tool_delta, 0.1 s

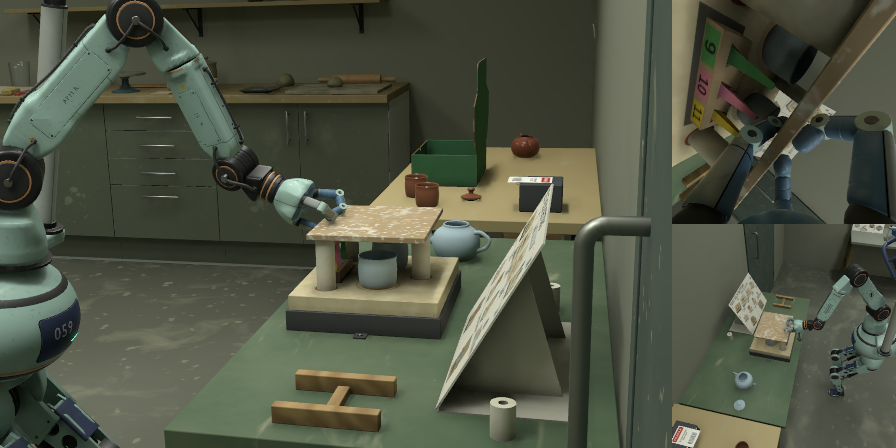R 6 437 1770, 86 45 -24, 43 -89 -12, 9, tips 0 1 146, 16 9 106, -17 8 106. Base. Camera 1362, -1 24 97, 100 3 0

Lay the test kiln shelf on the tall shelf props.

R500498500508500500516t500523482i501498504m500498504 B500500500
